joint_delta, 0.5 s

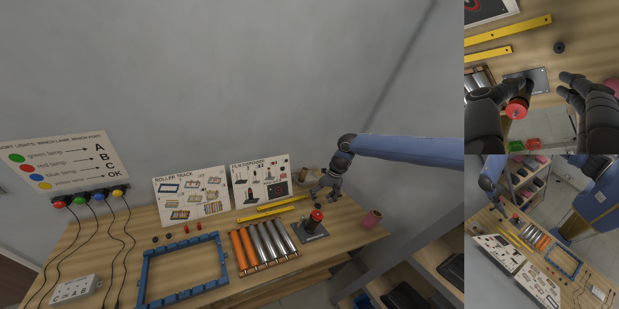R joints 102 67 -121 102 -69 1 -142, 671 -556 173, -1 1 -100, -8 -100 -1, 61, tips 0 -42 176, 15 42 178, -15 41 178. Torso joints 901. Base. Camera 144 -16 883, 81 -5 -58, -7 -100 -1

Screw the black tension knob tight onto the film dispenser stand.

R417446491356588517427501t500499501i500500500m500500500 B500500500
